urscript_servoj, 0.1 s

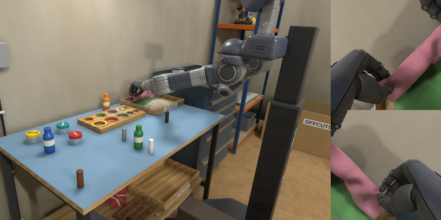R joints 23 52 -51 58 18 -28 14, 765 -166 81, 53 -1 -85, 82 24 51, 0, tips 17 38 122, 21 56 124, 4 46 126, -12 47 121, -28 88 110. L joints 6 71 -91 46 4 -32 75, 768 7 70, 53 -1 -85, -82 24 -52, 0, tips 16 -40 123, 21 -54 125, 4 -52 125, -12 -47 122, -27 -49 110. Torso joints 537. Base. Camera -237 1110 501, 53 -78 -33, -81 -58 7
servoj([0.4004, 0.9019, -0.8970, 1.0115, 0.3055, -0.4900, 0.2407]) # right
rq_move(255) # right
set_thumb([0.017, 0.038, 0.122]) # right
set_index([0.021, 0.056, 0.124]) # right
set_middle([0.004, 0.046, 0.126]) # right
set_ring([-0.012, 0.047, 0.121]) # right
set_little([-0.028, 0.088, 0.110]) # right
servoj([0.1112, 1.2350, -1.5915, 0.8104, 0.0735, -0.5518, 1.3057]) # left
rq_move(255) # left
set_thumb([0.016, -0.040, 0.123]) # left
set_index([0.021, -0.054, 0.125]) # left
set_middle([0.004, -0.052, 0.125]) # left
set_ring([-0.012, -0.047, 0.122]) # left
set_little([-0.027, -0.049, 0.110]) # left
set_torso([0.537])
set_base([0.000, 0.000, 0.0000])

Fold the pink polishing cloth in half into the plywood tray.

servoj([0.4190, 0.8832, -0.9134, 1.0395, 0.3022, -0.5076, 0.2457]) # right
set_thumb([0.017, 0.044, 0.120]) # right
set_index([0.021, 0.054, 0.123]) # right
set_middle([0.004, 0.042, 0.123]) # right
set_little([-0.028, 0.089, 0.109]) # right
servoj([0.1235, 1.2222, -1.5925, 0.8387, 0.0671, -0.5686, 1.3070]) # left
set_thumb([0.016, -0.053, 0.118]) # left
set_index([0.020, -0.044, 0.122]) # left
set_middle([0.004, -0.048, 0.123]) # left
set_base([0.000, 0.000, -0.0002])
